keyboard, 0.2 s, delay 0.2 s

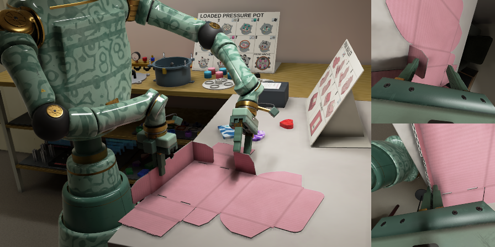R -127 647 1203, 0 100 0, 84 0 -54, 3. L 118 617 1228, -20 73 -66, -39 -68 -62, 70. Base. Camera 1480, -3 38 92, 100 8 0

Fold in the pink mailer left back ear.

R> x3 L> a7 f15 s9 x1
